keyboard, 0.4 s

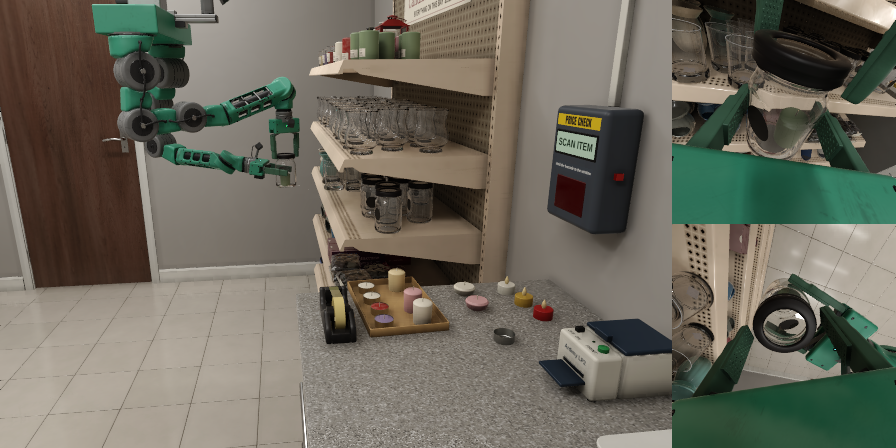R -199 288 1933, 0 100 0, -78 0 -62, 90. L -191 350 1932, 99 14 -10, -10 0 -100, 79. Base. Camera 440, 0 28 96, 100 1 0

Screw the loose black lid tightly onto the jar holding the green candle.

R> a1 f2 x29 L> x19
